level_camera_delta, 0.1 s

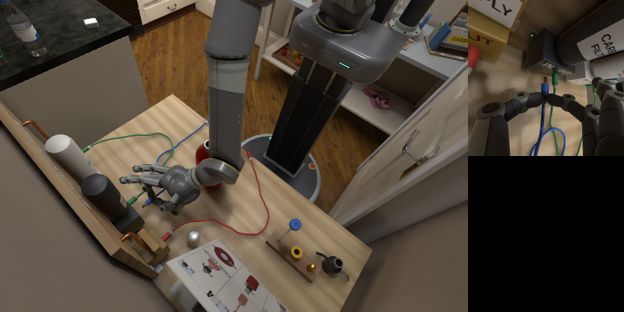R -190 709 288, -75 66 -6, -59 -62 52, 7, tips 0 -18 159, 30 95 176, 0 12 161, -30 95 176. Camera 792, 7 84 54, 100 -8 0

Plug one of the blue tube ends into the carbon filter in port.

R500519498500500500493t500521486i500501500m500467474r500500500
